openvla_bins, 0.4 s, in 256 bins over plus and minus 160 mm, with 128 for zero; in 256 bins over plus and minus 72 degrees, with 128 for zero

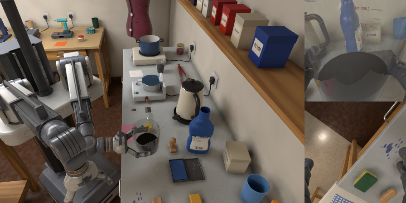R -199 293 633, 0 78 62, 70 -45 56, 126, tips 0 -75 146, 12 74 147, -12 74 147. L -24 176 892, 98 -4 19, 16 76 -63, 101, tips 0 56 146, 12 -62 147, -12 -61 147. Camera 826, -1 -78 -62

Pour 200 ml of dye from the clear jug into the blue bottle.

128 128 128 128 128 128 255 128 128 128 128 128 128 128 128 128 168 81 133 146 108 112 175 128 128 128 128 128 128 128 128 128
